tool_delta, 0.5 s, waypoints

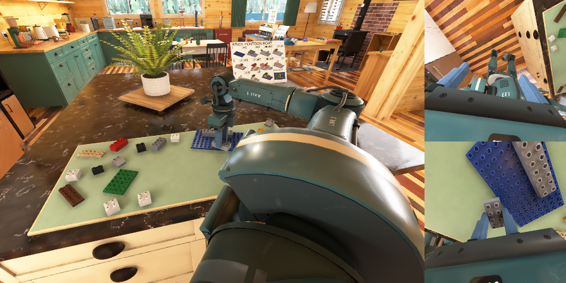R 34 392 560, 0 100 -1, 51 1 86, 31. L -326 -29 -110, 0 100 0, 44 0 90, 110. Base. Head -64 35. Camera 458, 0 57 82, 100 0 0

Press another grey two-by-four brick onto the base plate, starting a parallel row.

R571522512499501453470 L500500500 B500500500
